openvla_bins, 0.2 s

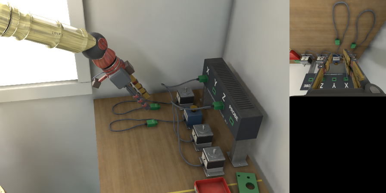R -4 14 1119, 54 60 59, -21 -59 78, 44. Camera 812, 1 -79 -61

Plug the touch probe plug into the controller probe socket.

130 148 144 128 128 127 85
